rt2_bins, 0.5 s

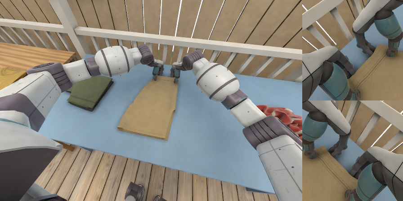R 831 100 822, -8 4 -100, 87 50 -5, 40, tips 21 27 153, 30 88 155, 6 87 154. L 806 222 822, -6 -5 -100, -98 18 5, 43, tips 21 -26 153, 30 -89 154, 6 -90 154. Base. Head 22 55. Camera 187 27 1420, 53 21 -82, 37 -93 0

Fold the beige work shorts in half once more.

0 123 126 128 124 134 127 200 128 133 128 128 121 128 128 123 128 122 129 128 131 132 128 188 128 124 128 128 134 128 128 132 127 128 128 128 128 128
